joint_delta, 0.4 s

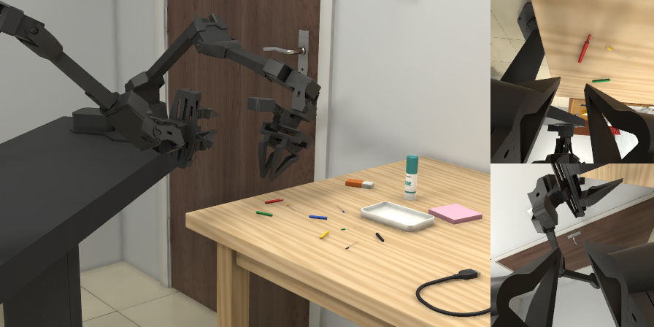R joints 49 27 107 145 46 122, 388 28 183, 29 95 -6, -13 -2 -99, 30. L joints 29 51 51 32 84 -112, 485 108 63, -33 -42 -85, 71 -70 7, 32. Camera 861 -1506 548, -24 93 -27, 97 26 1

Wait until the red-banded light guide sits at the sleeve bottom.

L494409594500502490500
